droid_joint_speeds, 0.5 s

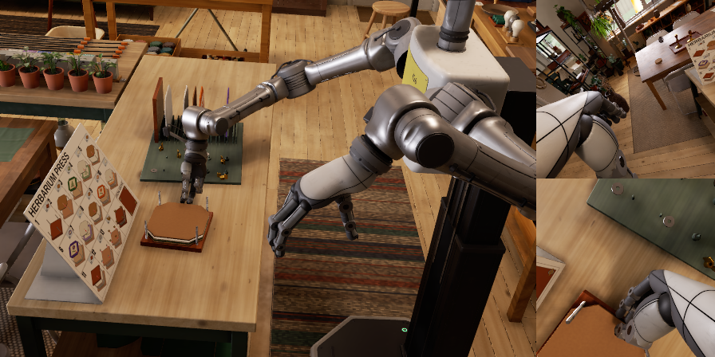R joints 48 36 -57 81 71 -69 141, 691 -114 46, 9 82 -56, -6 -56 -83, 8, tips 17 39 134, 26 63 136, 6 63 136, -10 43 67. L joints 127 130 -102 99 -87 80 -172, 403 615 513, 0 -1 -100, -97 -26 0, 104, tips 9 10 133, 25 -112 135, 6 -113 135, -11 -113 131. Torso joints 833. Base. Camera 507 1358 1107, -3 -83 -55, -100 0 6

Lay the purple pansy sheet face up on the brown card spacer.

[0.01, -0.01, 0.00, 0.02, -0.01, -0.02, 0.03, 0.92, 0.000, 0.000, 0.000, 0.000, 0.000, 0.000, 0.000, 0.000, 0.000, -0.001, 0.000, 0.004, 0.00, 0.00, 0.00, 0.00, 0.00, 0.00, 0.00, 0.00, 0.000, 0.000, 0.000, 0.000, 0.000, 0.000, 0.000, 0.000, 0.000, 0.000, 0.000, 0.000, 0.000, 0.000, 0.000, 0.000]
